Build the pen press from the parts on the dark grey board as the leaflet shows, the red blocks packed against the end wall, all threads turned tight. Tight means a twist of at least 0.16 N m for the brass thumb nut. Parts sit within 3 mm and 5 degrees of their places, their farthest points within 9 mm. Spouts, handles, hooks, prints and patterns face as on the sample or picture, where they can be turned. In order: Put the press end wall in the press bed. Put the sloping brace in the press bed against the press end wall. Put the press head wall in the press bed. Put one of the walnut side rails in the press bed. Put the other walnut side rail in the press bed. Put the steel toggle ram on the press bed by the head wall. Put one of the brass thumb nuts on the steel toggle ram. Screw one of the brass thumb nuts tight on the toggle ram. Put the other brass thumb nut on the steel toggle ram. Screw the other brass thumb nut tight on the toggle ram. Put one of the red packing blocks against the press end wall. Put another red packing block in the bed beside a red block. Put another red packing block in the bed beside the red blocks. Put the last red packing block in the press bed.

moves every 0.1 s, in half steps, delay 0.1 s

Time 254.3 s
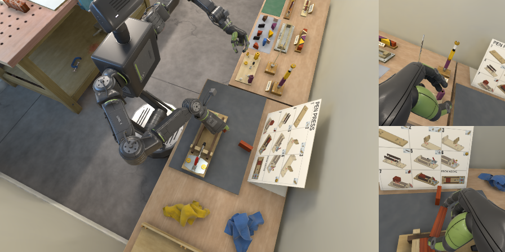C566 R533717352533588533572499430044t515507624i515587625m506545563r490543556l478542551e441671301 L564702454511558419401500486027t515474624i524432625m507432625r490460566l479461559e482674545

R457510510502452499500
R463520508502462499500
R475528506500478500500
R486524504500490500500
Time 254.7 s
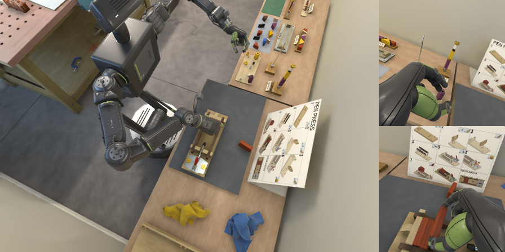C566 R524720354520588543591499458044t515507624i515587625m506545563r490543556l478542551e430672296 L563702454511558419401500486027t515474624i524432625m507432625r490460566l479461559e482674545

hold
hold
R497498499
hold
R499500498502500508500
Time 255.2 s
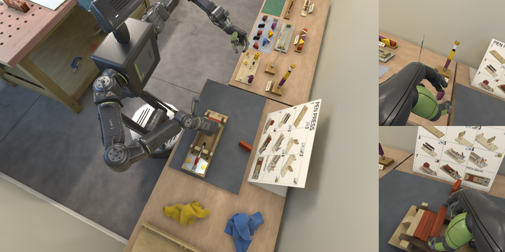C566 R522724355518588543593499462044t515507624i515587625m506545563r490543556l478542551e428674296 L564702454511558419401500486027t515474624i524432625m507432625r490460566l479461559e482674545

R502504496507500519500
R505508497507500519500e520486506
R502512499e512492504
R501510497
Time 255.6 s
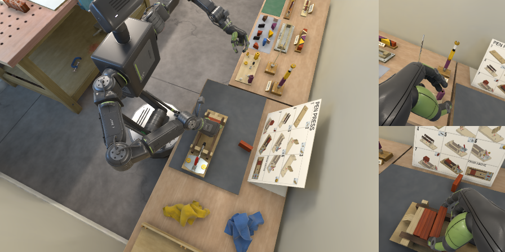C566 R523725355510588546592509462044t515507624i515587625m506545563r490543556l478542551e431672297 L564702454511558419401500486027t515474624i524432625m507432625r490460566l479461559e482673545

R502504496
R501502497496500493500
R492508502492500484500
R488510503492500484500
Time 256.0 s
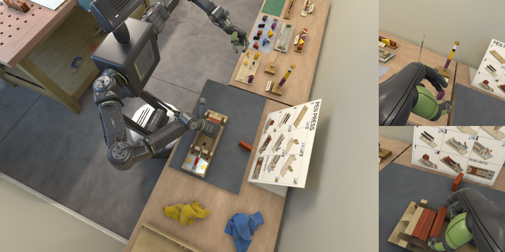C566 R524727354510588546592509462044t515507624i515586625m506545563r490543556l478542551e432672297 L563702454511558419401500486027t515474624i524432625m507432625r490460566l479461559e482674545

R491510501497500490500
R496506500
hold
hold
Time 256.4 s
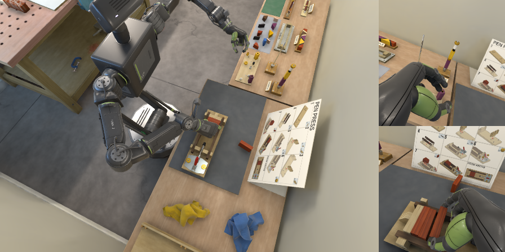C566 R522729355517589543593500462044t515507624i515586625m506545563r490543556l478542551e430675296 L564702453511558419401500486027t515474624i524432625m507432625r490460566l479461559e482674545

hold
hold
R497512499t500515499i502486500
R497524499
R498524501
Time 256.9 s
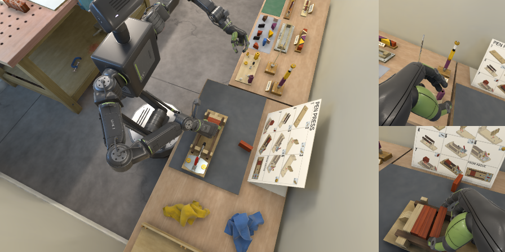C566 R522731355517589543593501462044t515507624i515587625m506545563r490543556l478542551e430675296 L563702454511558419401500486027t515474624i524432625m507432625r490460566l479461559e482674545

R498516501
R498510504
R499506505
R502502508
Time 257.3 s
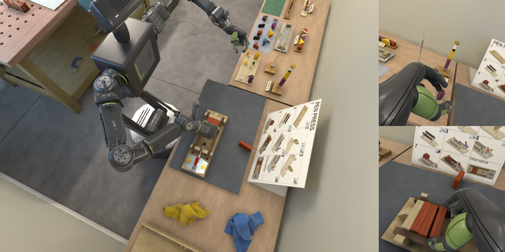C566 R522735356517589543593501463044t515507624i516587625m506545563r490543556l478542551e430678296 L564702454511558419401500486027t515474624i524432625m507432625r490460566l479461559e482674545

R502500508
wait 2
R498498501t501511500i500489500
R499498498500500500500t500504500i500496500
Rt500499500i500501500
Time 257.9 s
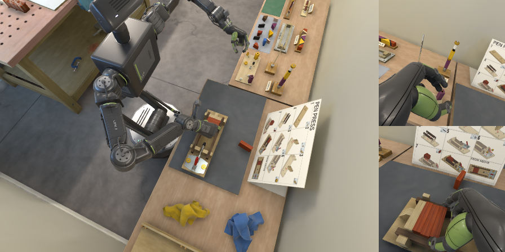C566 R523735357517589543593500462044t515507624i515587625m506545563r490543556l478542551e432678297 L564702453511558419401500486027t515474624i524432625m507432625r490460566l479461559e482674545

Rt500497500i500503500
R499498498t500495500i500505500
R499496498t500492500i500508500m500499505r500500503l500498504
R498490497t500494500m500498507r500499504l500499503
R496482493t500498500i500502500m500498507r500498507l501498506
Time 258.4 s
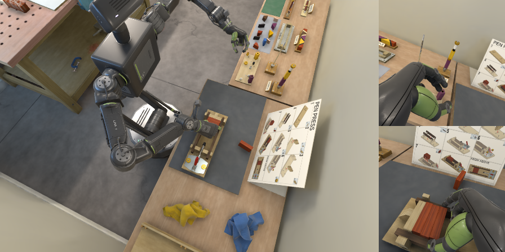C566 R523735356517589543593500462053t514501624i515593625m506545564r490543557l478541552e432678297 L564702454511558419401500486027t515474624i524432625m507432625r490460566l479461559e482674545

R492468486i500499500m500500506r500499504
R489452481m500500504r500501503l500500503
R487440475m500500503r500500502l500500502
R491438473r500500502e471466492
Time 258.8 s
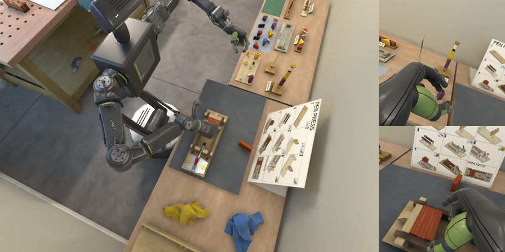C566 R522729354517589543593500462055t514499624i515595625m506543573r490541563l479539557e429675296 L564702454511558419401500486027t515474624i524432625m507432625r490460566l479461559e482674545

R512456465503502498500e486476497
R534478456507504496500r500499501l501500501
R551498446514508492500r500499501
R562508437519512489500r500499501l500500501
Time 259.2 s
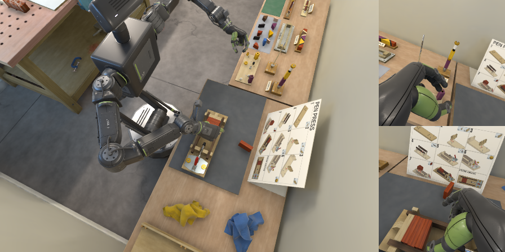C566 R525720346519588544592500461055t514499624i515595625m506543574r490541565l479539559e426671295 L563702454511558419401500486027t515474624i524432625m507432625r490460566l479461559e482673545

R564514431522512487500
R564514431522512487500
R565516433521514485500
R567518436521516485500
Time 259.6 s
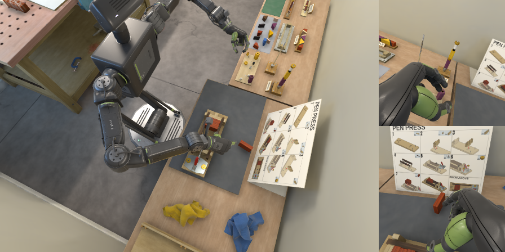C566 R538722335528579555589500455055t514499624i515595625m506543574r490540566l478539560e429675296 L564702453511558419401500486027t515474624i524432625m507432625r490460566l479461559e482673545

R565524445519514486500
R563526457515512486500
R550528479508508490500
R537524499504504495500
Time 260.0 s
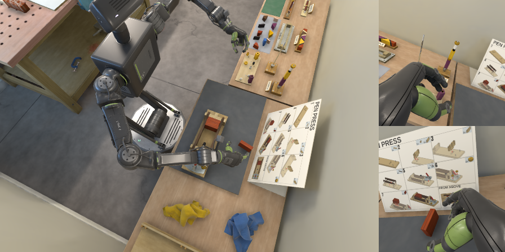C566 R555727322542565563584499445055t514499624i515595625m506543574r490540566l478539560e437685300 L564702453511558419401500486027t515474624i524432625m507432625r490460566l479461559e482674545

R519514505
hold
hold
hold
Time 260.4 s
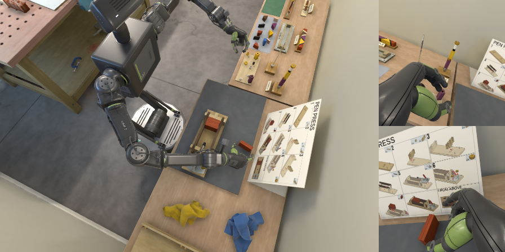C566 R560731322544563564583498444055t514499624i515595625m506543574r490540566l478539560e442689303 L564702454511558419401500486027t515474624i524432625m507432625r490460566l479461559e482674545

hold
R508512514
R519528528e526506517
R523536538501500502500
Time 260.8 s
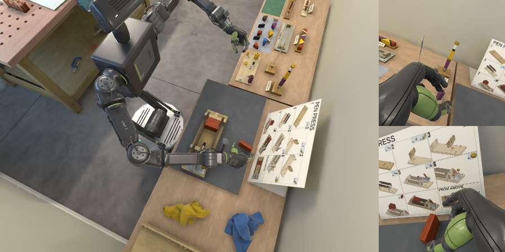C566 R562733324544563564583499444055t514499624i515595625m506543574r490540566l478539560e443689303 L563702453511558419401500486027t515474624i524432625m507432625r490460566l479461559e482674545

R523534535
R518528529
R511522519
R505508509
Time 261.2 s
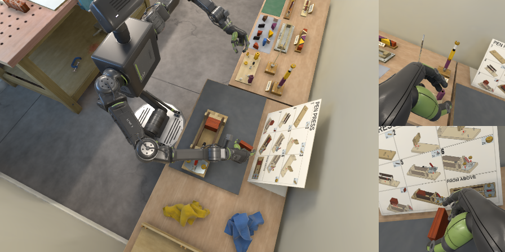C566 R566740331544563564583499444055t514499624i515595625m506543574r490540566l478539560e449692308 L564702454511558419401500486027t515474624i524432625m507432625r490460566l479461559e482674545

hold
R497498499
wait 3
Rt501505500i500495500
hold
Rt501505500i500495500
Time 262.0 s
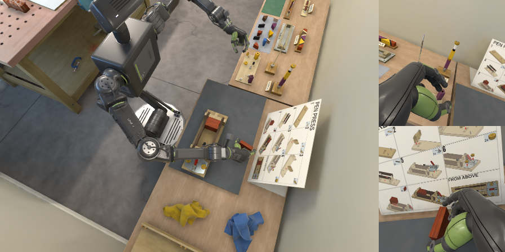C566 R567741332544563564583499444053t515500624i515594625m506543574r490540566l478539560e451692309 L564702454511558419401500486027t515474624i524432625m507432625r490460566l479461559e482674545

Rt500505500i500495500
Rt500505500i500495500
Rt500501500i499500500
Rt500505500i500495500l500500499
Rt501511500i501489500m500500497r500500497l501500497
Rt500515500i501484500
Rm500500497r500500497l501501497
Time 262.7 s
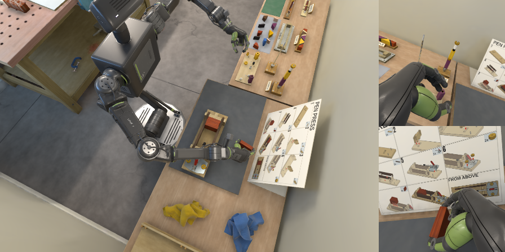C566 R567741332544563564583499444044t515506624i515587625m506543573r490540565l479539559e451692309 L564702454511558419401500486027t515474624i524432625m507432625r490460566l479461559e482674545

Rt500516499i501485499m500500497r500500497l501500497
Rt501516499m500500497r500500497l500500498
Rm500500497r500500497l500500498
hold
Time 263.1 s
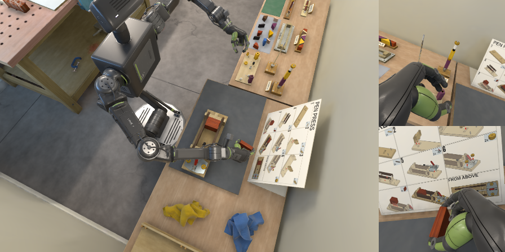C566 R567741332544563564583499444043t515507624i515586625m506543569r490540561l479539555e451692309 L564702454511558419401500486027t515474624i524432625m507432625r490460566l479461559e482674545

R494484501m500500497r500501497l500501498
R490462503502498499500
R476442510502496499500m500500497l500501498
R452434522500492500500m500501498r499501499
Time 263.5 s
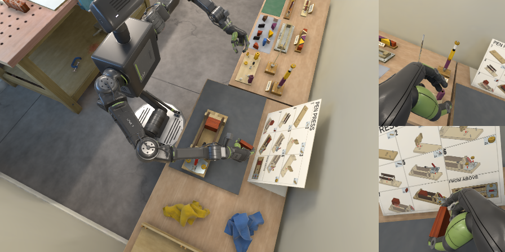C566 R566737332544563565583499444043t515507624i515587625m506543566r491541558l479540553e450690308 L564702454511558419401500486027t515474624i524432625m507432625r490460566l479461559e482674545

R433436529500490500500
R420452534500488500500
R413466538500486500500m500501499r500501499l500501499
R408472542503486501500
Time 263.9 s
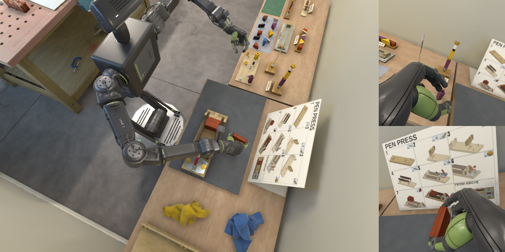C566 R553725338540563567586499450043t515507624i515587625m506544564r490541557l478541552e439679300 L563702454511558419401500486027t515474624i524432625m507432625r490460566l479461559e481674545

R408480542503486501500
R408486542500486500500e438490482
R412494539500486500500
R421504536500488500500
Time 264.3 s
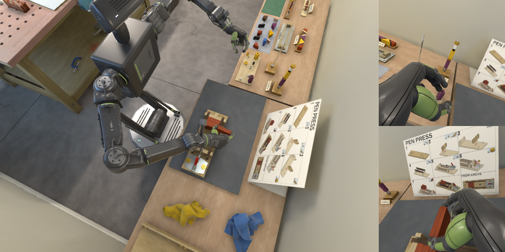C566 R534721346533563570591499458044t515507624i515587625m506545563r490542556l478542551e424677295 L563702453511558419401500486027t515474624i524432625m507432625r490460566l479461559e482674545

R439514527
R463522516500496500500
R480522510
R493510504
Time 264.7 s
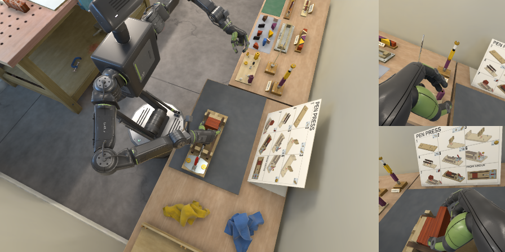C566 R521724351530563572593499463044t515507624i515587625m506545563r490542556l478542551e415679293 L563702454511558419401500486027t515474624i524432625m507432625r490460566l479461559e482674545

hold
hold
hold
hold
hold
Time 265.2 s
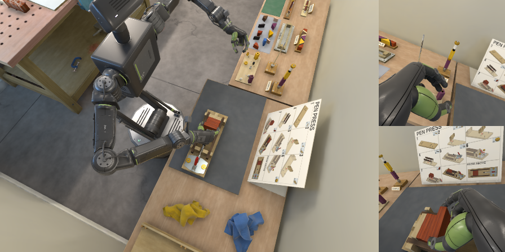C566 R520725351529563572593499463044t515507624i515587625m506545563r490542556l478542551e415679293 L564702453511558419401500486027t515474624i524432625m507432625r490460566l479461559e482674545

R498500501
hold
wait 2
R501500497505502511500
R504502495510502520500
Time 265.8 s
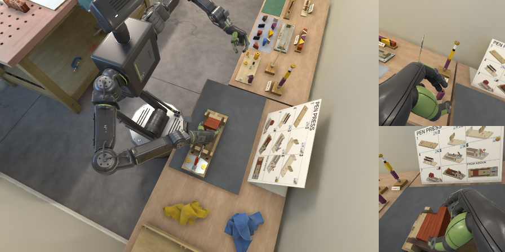C566 R520725352529563572593499463044t515507624i515587625m506545563r490542556l478542551e415679293 L564702453511558419401500486027t515474624i524432625m507432625r490460566l479461559e482674545

R504504495507500515500
R501510497
R503508498
R505504497499500498500
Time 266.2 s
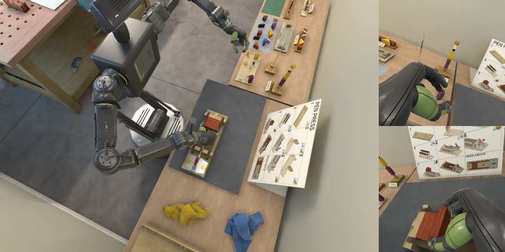C566 R521727351523563575592510463044t515507624i515587625m506545563r490542556l478542551e418677293 L564702454511558419401500486027t515474624i524432625m507432625r490460566l479461559e482674545

R499504498495502489500
R489508502490502480500
R488508503493500485500
R493510500
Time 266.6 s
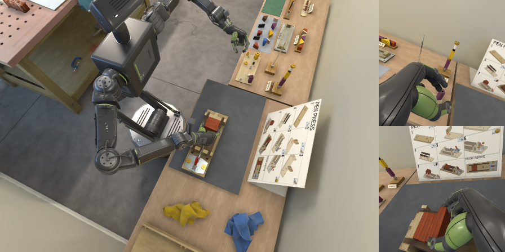C566 R521729351528563572593502462044t516506624i515586625m506545563r490542556l478542551e417680293 L563702454511558419401500486027t515474624i524432625m507432625r490460566l479461559e482674545

hold
R498500501
hold
hold
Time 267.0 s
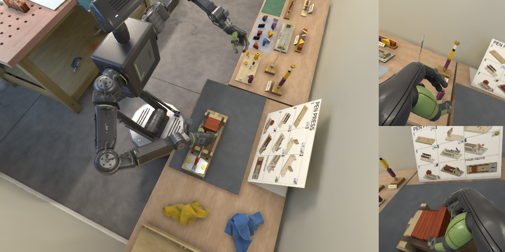C566 R521730351529563572593500462044t515506624i515586625m506545563r490542556l478542551e416681293 L564702453511558419401500486027t515474624i524432625m507432625r490460566l479461559e482674545

R496508500
R496520500497500499500
R497522502
R499518503
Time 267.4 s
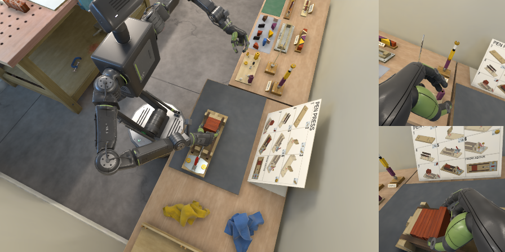C566 R520733351530563572593499462044t515506624i515586625m506545563r490542556l478542551e416683294 L564702454511558419401500486027t515474624i524432625m507432625r490460566l479461559e482674545

R500510504
R501506506
R501502509
R501500509
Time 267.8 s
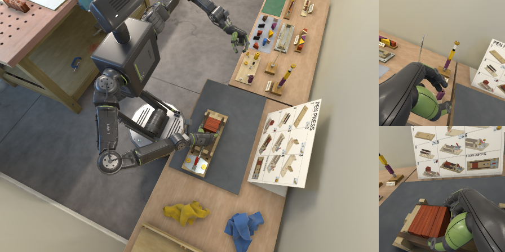C566 R521736352530563571593499462044t515506624i515586625m506545563r490542556l478542551e417686294 L564702453511558419401500486027t515474624i524432625m507432625r490460566l479461559e482674545

R501498506
hold
hold
hold
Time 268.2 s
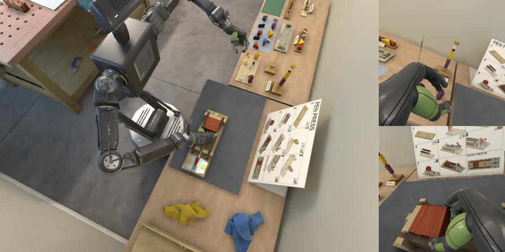C566 R521736353530564571593499462044t514507624i515586625m506545563r490542556l478542551e417686294 L563702453511558419401500486027t515474624i524432625m507432625r490460566l479461559e482674545

R498498501t501508500i501492500
R497498499t501500500i501500500
Rt500498500i500502500
Rt500496500i500504500
Rt500490500i500510500m500499503r500499502l500499501
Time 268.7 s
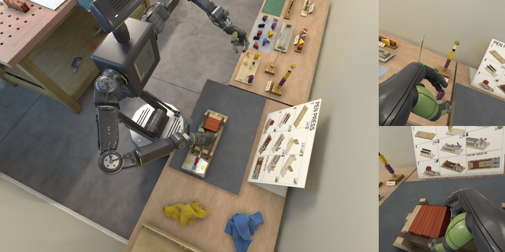C566 R521736353530563571593499462047t514505624i515588625m506545563r490542556l478542551e417686294 L564702454511558419401500486027t515474624i524432625m507432625r490460566l479461559e482674545

R497496499t501490500i500510500m500499507r500497503l501497503
R494492494t501494500m500498507r500499506l500499504
R493486488i500501500m500500506r500500504l500499503
R489474478m500500505r500499503l500501504
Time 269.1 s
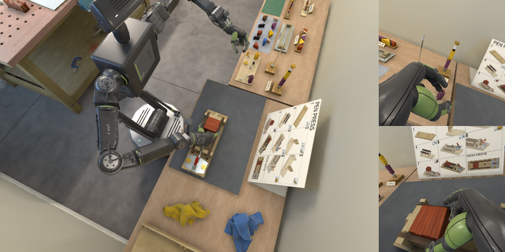C566 R521735352530564571593499462061t515495624i515599625m506543570r490540561l478540554e417686294 L564702454511558419401500486027t515474624i524432625m507432625r490460566l479461559e482674545

R484462470502502499500r500500502l501499504e482456494
R482454462r500500502l501499504e474444492
R480450459m500500501r500500502e469448495 Le500502500
R475450452500504500500r500500502e455466499
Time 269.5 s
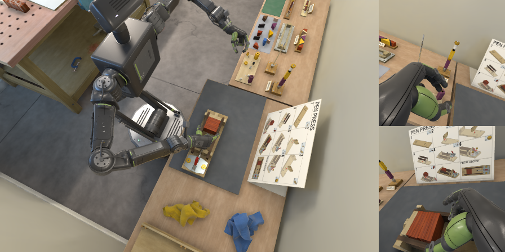C566 R518727345530563571592499461061t515495624i515598625m506543574r490540564l479539559e412677293 L564702453511558419401500486027t515474624i524432625m507432625r490460566l479461559e482674545

R471452445502512499500r500500502e444480501
R466454436503522498500
R465452430503532498500
R463450427503536498500
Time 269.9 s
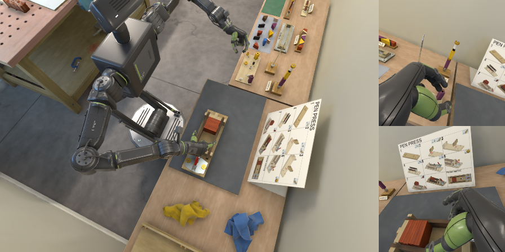C566 R512717332539562568587499450061t515495624i515598625m506543574r490540566l479539560e400672293 L564702453511558419401500486027t515474624i524432625m507432625r490460566l479461559e482674545

R463452427503536498500
R465454427503536498500
R467458431503532498500
R473464439502522499500
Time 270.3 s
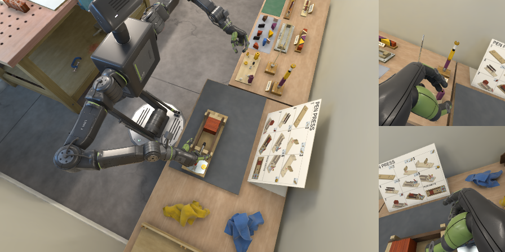C566 R505707315558560556570499428061t515495624i515598625m506543574r490540566l479539560e385674295 L563702453511558419401500486027t515474624i524432625m507432625r490460566l479461559e482674545

R478470452502512499500
R488482472502506499500
hold
R501498502
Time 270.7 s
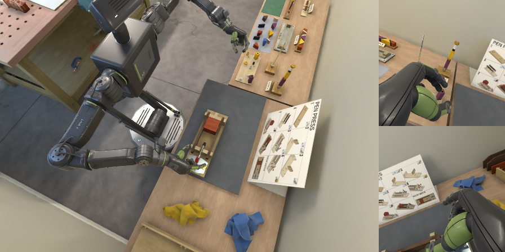C566 R502702306563559551563499423061t515495624i515598625m506543574r490540566l479539560e378675297 L563702453511558419401500486027t515474624i524432625m507432625r490460566l479461559e482674545

hold
hold
hold
hold
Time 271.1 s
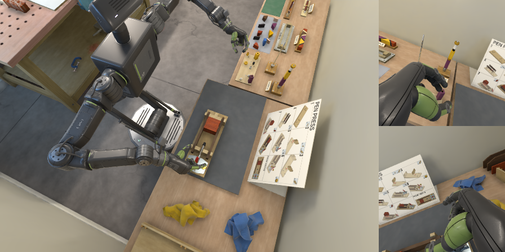C566 R502702306563559551563499423061t515495624i515598625m506543574r490540566l479539560e378675297 L563702453511558419401500486027t515474624i524432625m507432625r490460566l479461559e482674545

hold
hold
hold
hold
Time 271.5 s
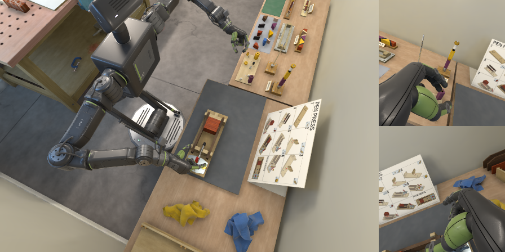C566 R502702306563559551563499423061t515495624i515598625m506543574r490540566l479539560e378675297 L563702453511558419401500486027t515474624i524432625m507432625r490460566l479461559e482674545

done
